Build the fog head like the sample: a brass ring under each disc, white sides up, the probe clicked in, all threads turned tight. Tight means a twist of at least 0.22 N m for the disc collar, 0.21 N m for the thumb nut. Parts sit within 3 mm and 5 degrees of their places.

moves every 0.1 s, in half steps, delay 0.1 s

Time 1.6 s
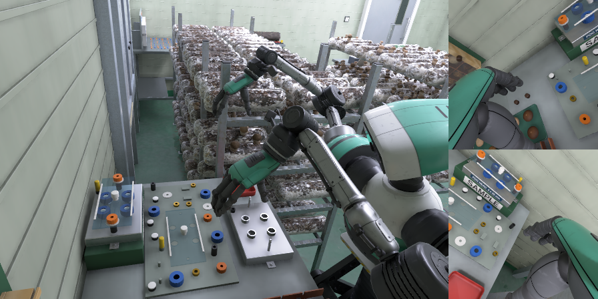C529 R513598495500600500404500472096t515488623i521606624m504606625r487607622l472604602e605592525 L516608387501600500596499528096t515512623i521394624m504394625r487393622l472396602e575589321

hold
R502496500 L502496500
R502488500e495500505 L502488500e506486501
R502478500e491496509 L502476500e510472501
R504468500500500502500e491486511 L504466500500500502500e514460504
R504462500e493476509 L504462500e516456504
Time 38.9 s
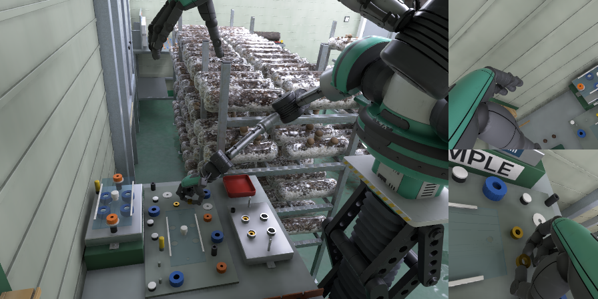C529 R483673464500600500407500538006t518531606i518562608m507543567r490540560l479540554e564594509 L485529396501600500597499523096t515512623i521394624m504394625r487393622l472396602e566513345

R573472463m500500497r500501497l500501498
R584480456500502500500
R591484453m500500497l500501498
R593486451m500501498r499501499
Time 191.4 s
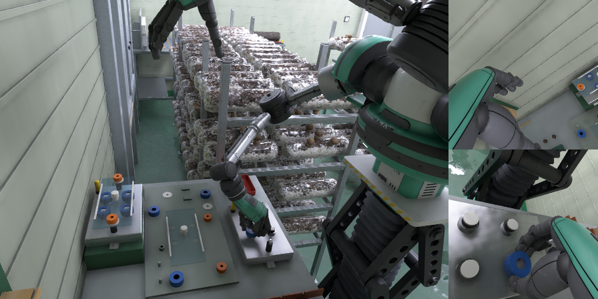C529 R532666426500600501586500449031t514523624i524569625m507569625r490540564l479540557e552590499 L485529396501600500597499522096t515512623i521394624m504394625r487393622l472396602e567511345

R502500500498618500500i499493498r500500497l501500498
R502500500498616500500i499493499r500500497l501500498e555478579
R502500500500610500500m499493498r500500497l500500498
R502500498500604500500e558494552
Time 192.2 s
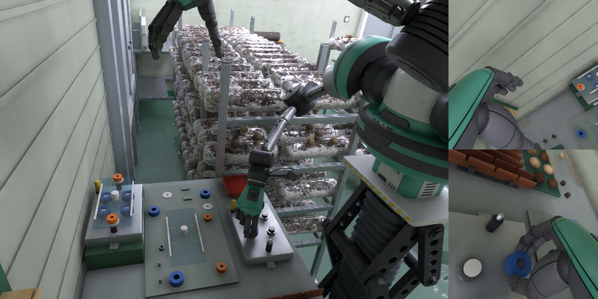C529 R532666426501600500452501412031t514523624i523569625m506569625r490541558l479540553e580594519 L485529396501600500597499522096t515512623i521394624m504394625r487393622l472396602e567511345

R500498498500612500500
R498498500500616502500
R498498500502618502500t504516497r499502499l500501499
R498498502502618500500e586572374
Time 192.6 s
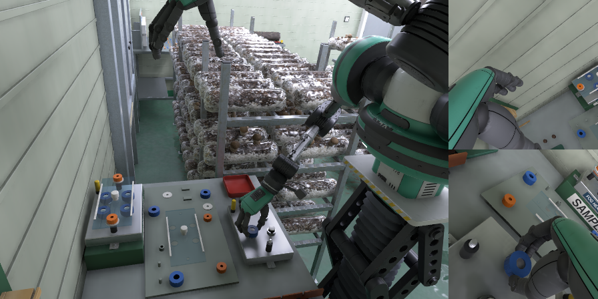C529 R532666426501600499404500473031t515523624i523569625m506568625r490542556l478541551e602611504 L486529396501600500597499522096t515512623i521394624m504394625r487393622l472396602e567511345

R498498502502618500500
R498498502502618500500e527542366
R500498500502602500500e486526402
R498498500502558500500
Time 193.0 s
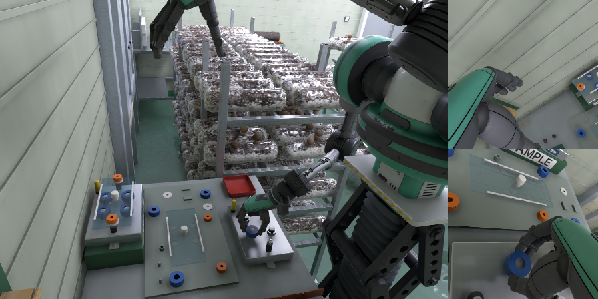C529 R532666426500600499413500550031t515523624i524569626m506568625r490543556l478542551e609620480 L486529396501600500597499522096t515512623i521394624m504394625r487393622l472396602e567511345

R498498500502520500500
hold
hold
R496498500500454500500t501509498i500496499m500497499
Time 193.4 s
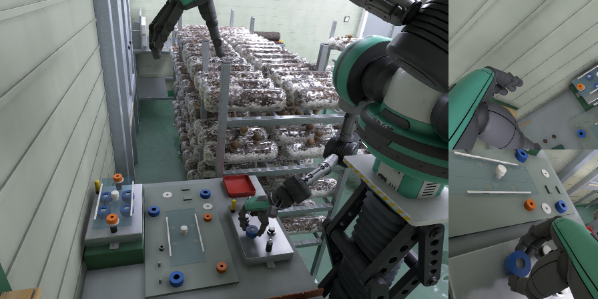C529 R532666426500600500418500557031t515523625i523569626m506568625r490543556l478542551e608620478 L486529396501600500597499522096t515512623i521394624m504394625r487393622l472396602e567511345

R496498500500408500500t500502500i500499500m500499500e476472614
R498498500500386502500t500499500i500501500m500501500
R498498500500382502500t500499500i500502500m500502500
R500498498500382502500t499499500i500503500m500503500e426424622
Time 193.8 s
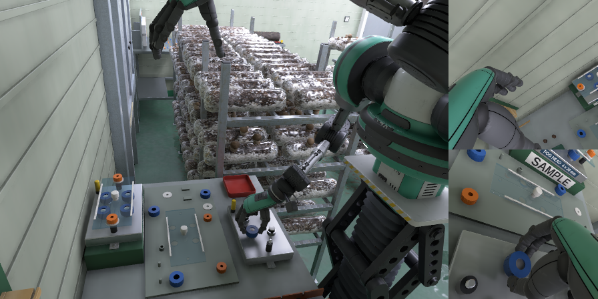C529 R532666426500600501402500478035t516520625i524571626m506570625r490543556l478542551e601612502 L485529397501600500597499522096t515512623i521394624m504394625r487393622l472396602e567511345

R502498496500382500500t499498500i500503500m500503500
R502498498498386500500t499497500i500504500m500504500
R502498500498390500500r500499502l500499501
R500498504498398500500t500499500r501496504l501498505
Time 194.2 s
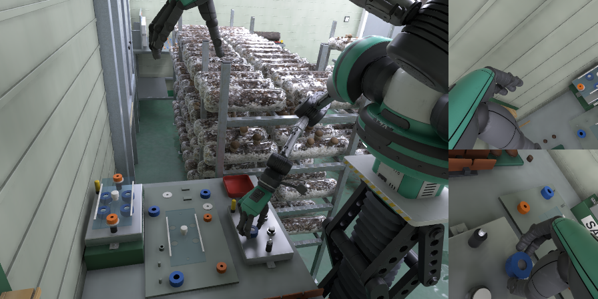C529 R532666425500600501448501415042t515518625i524575626m506574625r490542557l478541551e582596518 L485529396501600500597499522096t515512623i521394624m504394625r487393622l472396602e567511345

R498498504498406500500t500501500m500501500r500499505l501499504
R498498502498410500500r500499503l501498504
R498498500498408500500r500501505l500499504
R500498498498404500500l500499504
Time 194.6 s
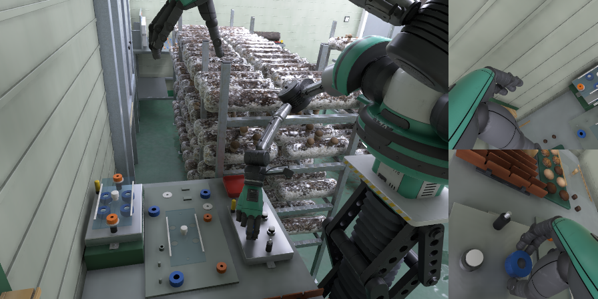C529 R532666426500600501510501401041t515519625i524575626m506574625r490541563l478539557e568588517 L485529396501600500597499522096t515512623i521394624m504394625r487393622l472396602e567511345

R502498498498394500500l500501503
R500498498498386500500r500500502l501500502
R500498498500382500500
R500498498500382500500r500499501e438506414
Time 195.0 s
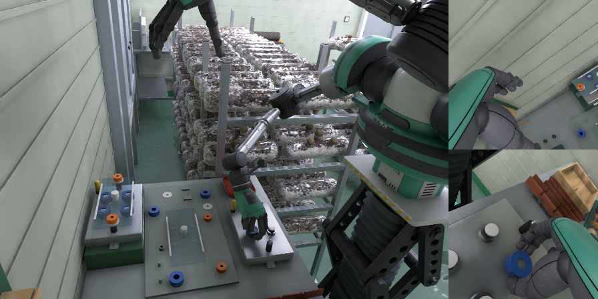C529 R532666426500600500572500430041t515519625i524575626m506575625r490541565l479539560e557591504 L485529396501600500597499522096t515512623i521394624m504394625r487393622l472396602e567511345

R502498500500382500500r500499501
R500498500502386500500e446488415
R500498500502420500500
R500496500502464500500
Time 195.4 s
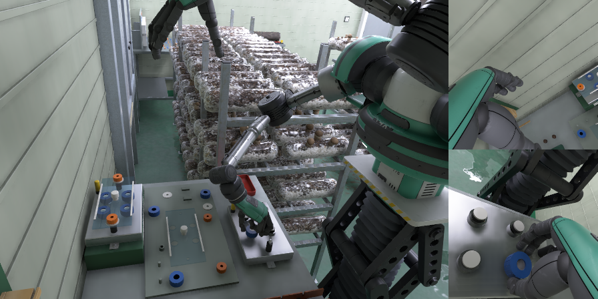C529 R532666426500600500600500499041t515519625i524575626m506575625r490540566l479539560e547590489 L485529396501600500597499522096t515512623i521394624m504394625r487393622l472396602e567510345

hold
hold
R500500500t500503500i500498500m500499501
R498502500500502500500t500506500i500494500m500495500
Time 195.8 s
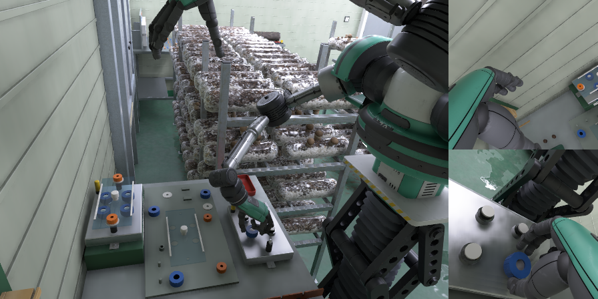C529 R532666426500600500600500500040t515519625i524575626m506574625r490540566l479539560e547590488 L485529396501600500597499522096t515512623i521394624m504394625r487393622l472396602e567511345

Rt500506500
R500500500500502500500t500501500i500494500m500494500
R502500500500504500500i500499500m500495500
R502500500500512500500t500505499i500498500m500499500
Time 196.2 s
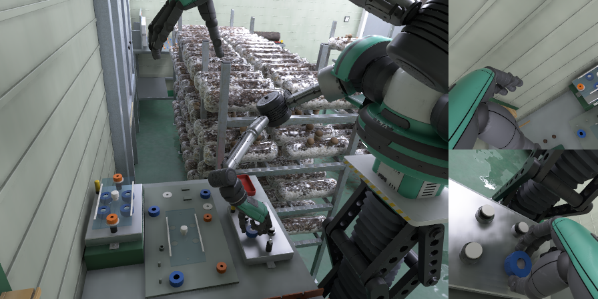C529 R532666426500600500600500497033t515521625i524570626m506569626r490540566l479539560e547590488 L485529396501600500597499522096t515512623i521394624m504394625r487393622l472396602e567511345

R500500500500548500500t501512498i499496499m500498499r500500498l500501498
R500500498500588500500t502517496i499494498m500496498r500500497l501500497
R502500500500610498500t503514497m500496498l501500497e544498582
R502500500498616498500t503514497i499493498m500495498r500500497l501500497
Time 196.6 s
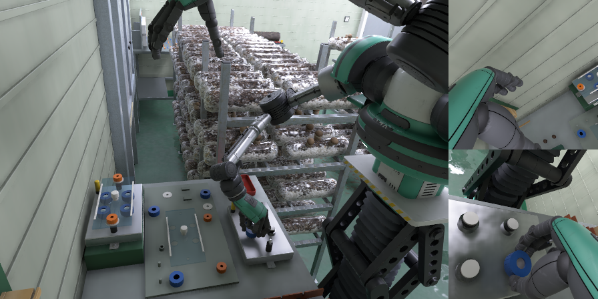C529 R532666426500600501586501449031t514523624i524569625m506569625r490540563l479539557e553590499 L485529396501600500597499522096t515512623i521394624m504394625r487393622l472396602e567511345

R502498500498616500500t503515497r500500497
R502498500500616500500t503516496i499492498m500494498r500500497l500500498
R502500500500610500500r500500497l500500498
R502498498498604500500l500500498e556492551
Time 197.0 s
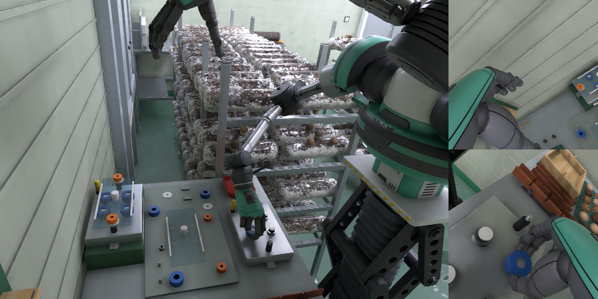C529 R532666426500600501522501402030t514524624i524570625m506569625r490540560l479539554e564587514 L485529396501600500597499522096t515512623i521394624m504394625r487393622l472396602e567511345

R502498498498598500500r500501497l500501498e560508538
R502498498498594500500
R502498498498592500500
R502498498498596500500t504515497r499501499l500501499
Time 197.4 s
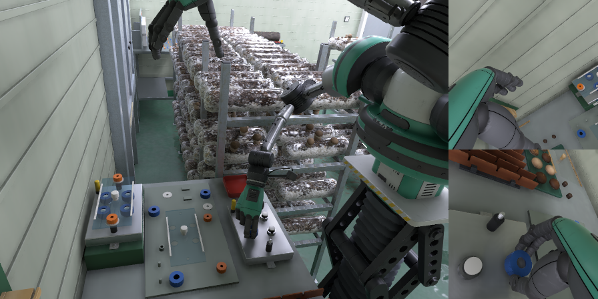C529 R532666426501600501456501410030t514524624i524570625m506569625r491541557l479540553e576591520 L485529396501600500597499522096t515512623i521394624m504394625r487393622l472396602e567511345

R500498498500602500500e590572471
R500498498500610502500
R498496500500614502500r500501499l500501499
R498498500502618502500e583584398
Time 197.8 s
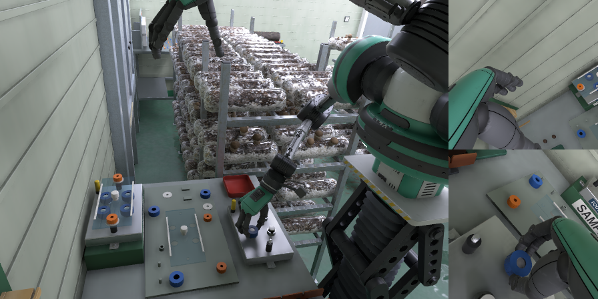C529 R532666426501600499406500465031t514524624i524570625m506569625r490542557l478541552e595607510 L485529396501600500597499522096t515512623i521394624m504394625r487393622l472396602e567511345

R498498500502616500500
R498496500502590500500
R498496500502560500500
R498496500502544500500
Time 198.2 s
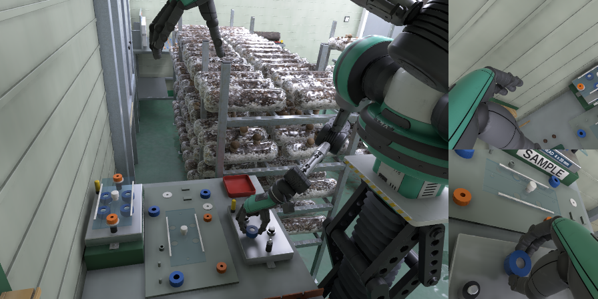C529 R532666426500600500405501531031t515523625i524569625m506569625r490542556l478542551e605617491 L485529396501600500597499522096t515512623i521394624m504394625r487393622l472396602e567511345

R498496500500540500500
R498496500500540502500
R498496500502538502500
R498496500502526500500
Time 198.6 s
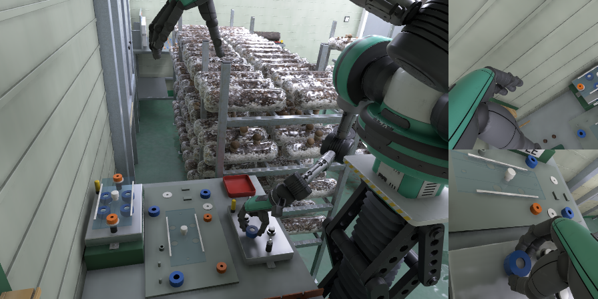C529 R532666426500600500415500553031t515523625i524569625m506569625r490542556l478542551e607620480 L486529396501600500597499522096t515512623i521394624m504394625r487393622l472396602e567511345

hold
hold
hold
R496498501500452502500t503513497i499494499m500496499r500501500e486488561
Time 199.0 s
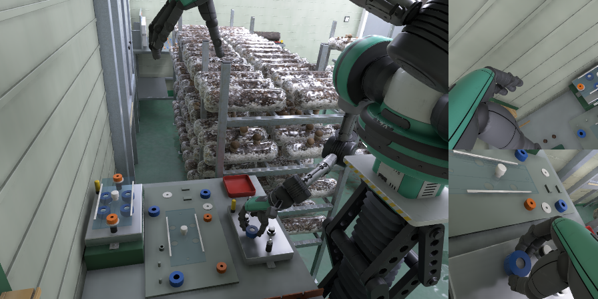C529 R532666426500600500417500555031t515523625i524569625m506569625r490542556l478542551e607620479 L485529396501600500597499522096t515512623i521394624m504394625r487393622l472396602e567511345

R496498500500406502500t501505499i500498499m500498499
R498496500500384502500t499500500i500501500m500501500r500499500e459450638
R498498498500382500500t499500500i500502500m500502500r500499500
R500498498500382500500t499499500i500502500m500503500
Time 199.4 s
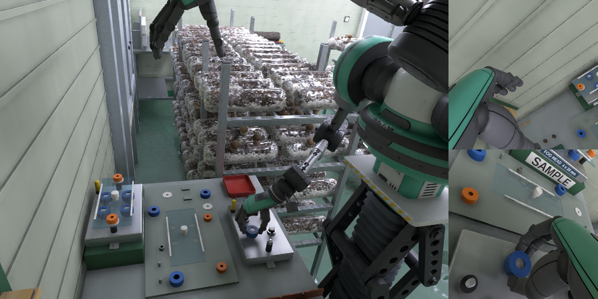C529 R532666426500600501401500488034t515521625i524570625m506569625r490542556l478542551e599612503 L486529397501600500597499522096t515512623i521394624m504394625r487393622l472396602e567511345

R502498498498382500500t499499500i500503500m500503500
R504498499498384500500t499497499i500504500m500504500
R504500500498390500500i500502500
R502500502498400500500i500501500r500499502l500499501
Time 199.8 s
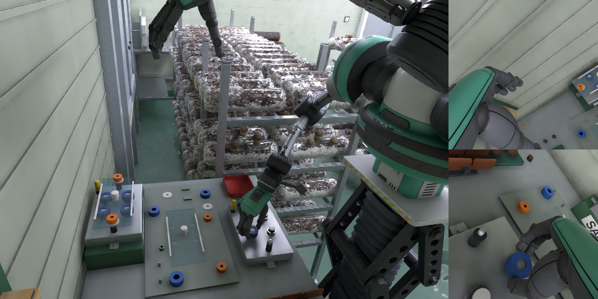C529 R532666425500600501440501420041t515518624i524574625m506573625r490542556l478542551e581595518 L485529396501600500597499522096t515512623i521394624m504394625r487393622l472396602e567511345

R500498504498408500500m500501500r500498503l501497503e416438508
R500498502498412500500t500501500r500499506l500499504
R498498502498410500500l500499503
R502498500498408500500i500501500r500500503l500500502
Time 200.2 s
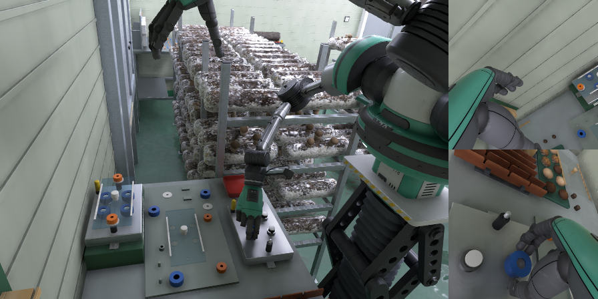C529 R532666426499600501509501400041t515518624i524574625m506574625r490540562l478540555e567587517 L485529396501600500597499522096t515512623i521394624m504394625r487393622l472396602e567511345

R502498498498400500500r500500502l500500503
R502500498500390498500r500500502
R502498498500384498500r500500502l500500503
R502498500500382500500r500500502
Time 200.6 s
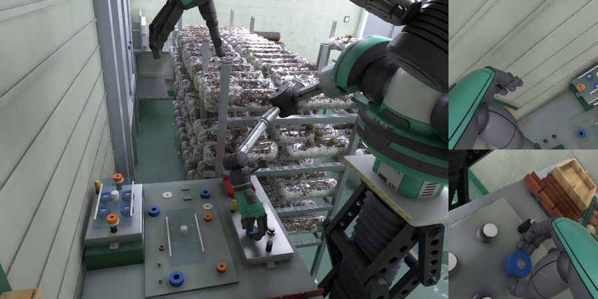C529 R532666426500600500576500435041t515519624i524575625m506574625r490540564l478540558e557590505 L485529396501600500597499522096t515512623i521394624m504394625r487393622l472396602e567511345

R502500500500382500500r500500502l501500501
R500500500502382500500l501499501e448494413
R500498500502412500500
R500498502502456500500
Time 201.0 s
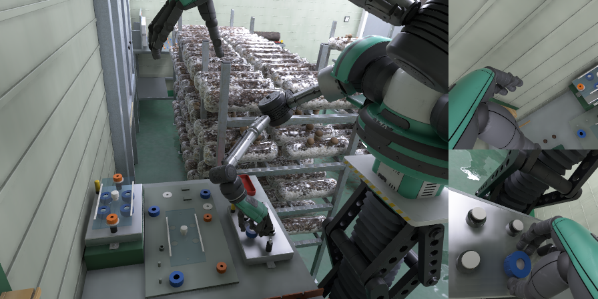C529 R532666426500600500600500499041t515519624i524575625m506574625r490540566l479539560e547590489 L485529396501600500597499522096t515512623i521394624m504394625r487393622l472396602e567511345

R502500502
hold
hold
hold
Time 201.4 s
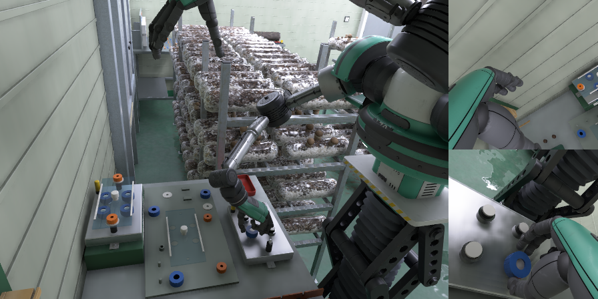C529 R532666426500600500600500501041t515519624i524575625m506574625r490540566l479539560e547590488 L485529396501600500597499522096t515512623i521394624m504394625r487393622l472396602e567511345

R500500498500502500500t500503500i500497500m500497500
Rt500509500i500492500m500492500
R500500500500502500500t500502500i500499500m500499500
R500500502500504500500t501506499i500499499m500499499r500500499l500501499
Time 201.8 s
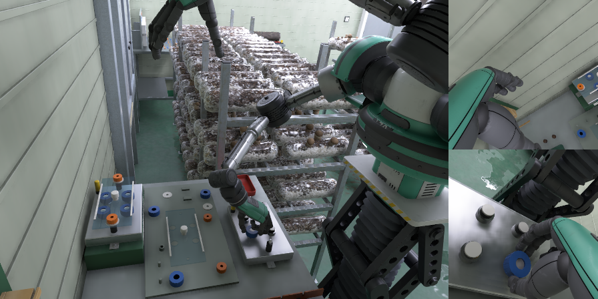C529 R532666426500600500600500500035t515522624i524571625m506571625r490540566l479539560e547590488 L485529396501600500597499522096t515512623i521394624m504394625r487393622l472396602e567511345

Rt501511498i499497499m500498499r500500497l501500497
R502500500500510500500t501513497i499495499m500496498
R502500500500548498500t502513497i499494499m500495499r500500497l501500497
R504500499500588498500t502513497m500494499r500500497l500500497
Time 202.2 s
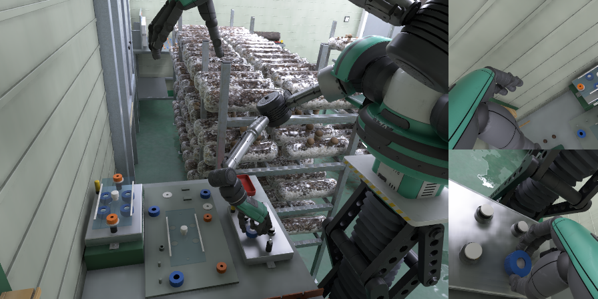C529 R532666426500600500597500477031t514524624i523570625m506570624r490540562l479539556e548590491 L485529396501600500597499522096t515512623i521394624m504394625r487393622l472396602e567511345

R504500499500610500500r500500497
R502500500498616500500m500495499r500500497l500500498e553492589
R502500500498618500500r500500497l500501498
R502500498498618498500l500501498
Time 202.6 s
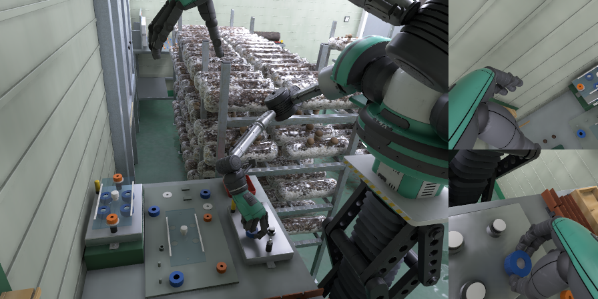C529 R532666426500600501550501413031t514524624i523570625m506569625r491540559l479540553e558590507 L485529396501600500597499522096t515512623i521394624m504394625r487393622l472396602e567511345

R502500498500614498500
R502500498500608500500r499501498l500501499e562498552
R502500498498604500500e582526535
R502498498498602500500e599550514
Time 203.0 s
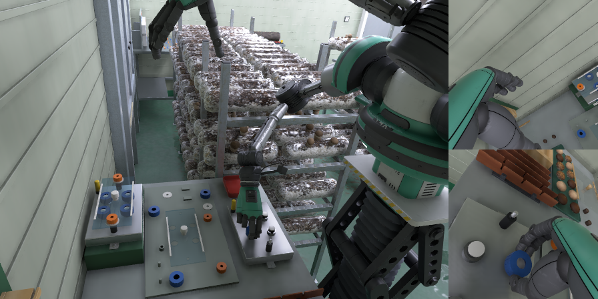C529 R532667426501600501485501401031t514524624i523570625m506569625r490540557l478541552e572590518 L485529396501600500597499522096t515512623i521394624m504394625r487393622l472396602e567511345

R500498498498604500500r500502499l500501499
R500498496500608502500e608574471
R498498498500612502500
R496498500500616502500
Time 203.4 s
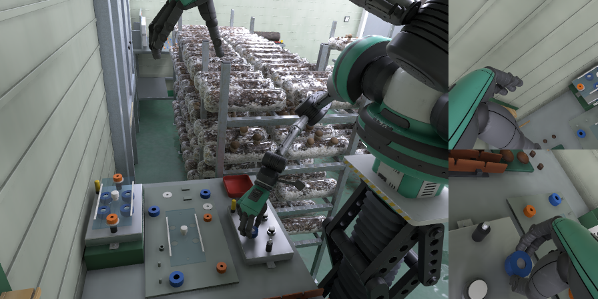C529 R532667426501600499415500447031t514524624i523570625m506569625r490542556l478542551e593604513 L485529396501600500597499522096t515512623i521394624m504394625r487393622l472396602e567511345

R496498501502618500500
R496498501502618500500
R496498501502618500500e562552359
R498498502502618500500e509536378
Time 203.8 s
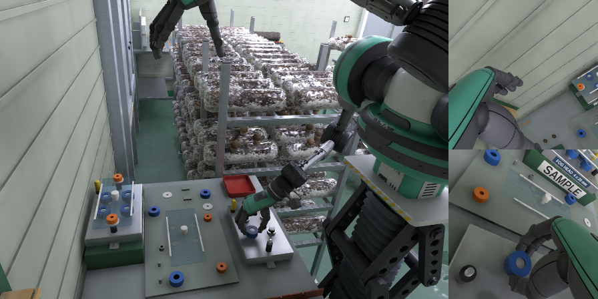C529 R532667426501600499401501516031t515523624i523570625m506569625r490542556l478542551e612618488 L486529396501600500597499522096t515512623i521394624m504394625r487393622l472396602e567511345

R498498500502598500500e472522418
R498498500502554500500
R498498502502518500500
Rt504514497r500501500
